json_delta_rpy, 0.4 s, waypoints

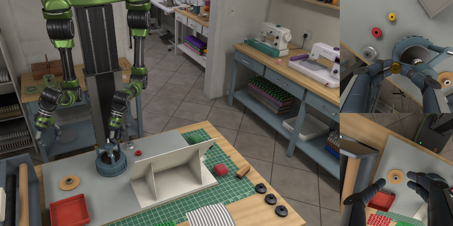R 451 -411 1085, -1 0 -100, -47 88 1, 45, tips 0 -32 145, 12 30 146, -12 30 146. L 480 -82 1002, -1 0 -100, 62 -79 -1, 15, tips 0 17 144, 12 -16 146, -12 -15 146. Base. Camera 1696 -335 1971, -76 35 -55, 42 91 0

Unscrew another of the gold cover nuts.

{"right": {"position": {"x": 0.2, "y": 0.4, "z": 0.1}, "thumb": {"thumb_x": 0.0, "thumb_y": -0.2, "thumb_z": 0.0}, "index": {"index_x": 0.0, "index_y": 0.1, "index_z": -0.2}, "middle": {"middle_x": 0.0, "middle_y": 0.1, "middle_z": -0.2}}, "left": {"position": {"x": -0.5, "y": 0.1, "z": 0.7}, "rotation": {"roll": 0.0, "pitch": -0.4, "yaw": -23.1}, "grip": 0.19, "thumb": {"thumb_x": 0.0, "thumb_y": 4.6, "thumb_z": 0.4}, "index": {"index_x": 0.0, "index_y": -4.7, "index_z": 0.2}, "middle": {"middle_x": 0.0, "middle_y": -4.8, "middle_z": 0.3}}, "base": {"forward": 0.0, "left": -0.1, "turn_left": 0.0}}
